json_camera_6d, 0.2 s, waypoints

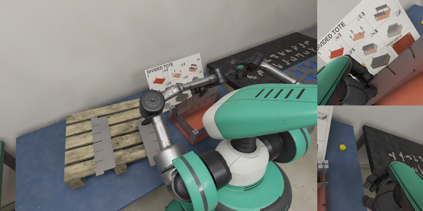R 483 -150 1055, 0 74 68, 13 -67 73, 13, tips 15 33 124, 23 61 125, 7 61 125, -10 40 66, -22 40 59. L 231 -63 954, 2 69 72, 47 63 -62, 0, tips 15 -39 124, 21 -53 126, 4 -52 124, -13 -49 121, -28 -51 110. Base. Camera 858, -1 -69 -72
{"right": {"position": [0.483, -0.150, 1.055], "rotation": [-0.991, -0.087, 0.102, 0.134, -0.672, 0.729], "gripper": 0.013, "thumb": [0.015, 0.033, 0.124], "index": [0.023, 0.061, 0.125], "middle": [0.007, 0.061, 0.125], "ring": [-0.010, 0.040, 0.066], "little": [-0.022, 0.040, 0.059]}, "left": {"position": [0.231, -0.063, 0.954], "rotation": [0.883, -0.353, 0.310, 0.469, 0.631, -0.617], "gripper": 0.000, "thumb": [0.015, -0.039, 0.124], "index": [0.021, -0.053, 0.126], "middle": [0.004, -0.052, 0.124], "ring": [-0.013, -0.049, 0.121], "little": [-0.028, -0.051, 0.110]}, "base": [0.000, 0.000, 0.000]}

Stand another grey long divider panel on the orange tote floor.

{"right": {"position": [0.481, -0.150, 1.054], "rotation": [-0.991, -0.084, 0.104, 0.134, -0.673, 0.728], "gripper": 0.013, "thumb": [0.015, 0.033, 0.124], "index": [0.023, 0.061, 0.125], "middle": [0.007, 0.061, 0.125], "ring": [-0.010, 0.040, 0.066], "little": [-0.021, 0.040, 0.059]}, "left": {"position": [0.229, -0.063, 0.954], "rotation": [0.882, -0.357, 0.308, 0.471, 0.630, -0.618], "gripper": 0.000, "thumb": [0.014, -0.049, 0.120], "index": [0.020, -0.047, 0.123], "middle": [0.004, -0.052, 0.124], "ring": [-0.012, -0.047, 0.120], "little": [-0.028, -0.051, 0.110]}, "base": [-0.004, -0.017, -0.056]}
